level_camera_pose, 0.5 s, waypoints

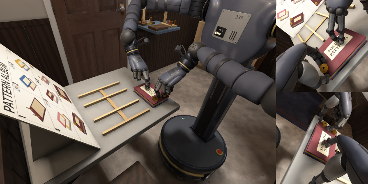R 31 415 624, 1 100 -5, 54 -5 -84, 96, tips 15 -12 123, 24 106 124, 7 107 125, -10 41 66, -21 39 60. L 137 408 521, 0 100 0, 94 0 35, 32, tips 15 -23 125, 24 -70 125, 6 -70 125, -10 -41 66, -21 -39 60. Base. Camera 451, 2 61 79, 100 -4 0
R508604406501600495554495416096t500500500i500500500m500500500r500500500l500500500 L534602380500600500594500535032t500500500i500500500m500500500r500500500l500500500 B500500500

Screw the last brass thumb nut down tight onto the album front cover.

R508607407499600500554500416088t500501501i500499500m499490503l500500499 L534602380500600500594500534020t500493500i500506500m500505500r500500499l500500499
